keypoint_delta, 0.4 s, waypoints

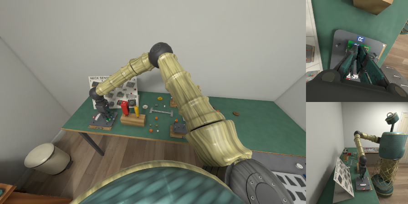R -372 660 526, 1 100 0, -13 0 -99, 9. Base. Head -24 44. Camera 725, 0 69 72, 100 0 0

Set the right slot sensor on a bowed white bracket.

R500503500499500493502500510 B500500500
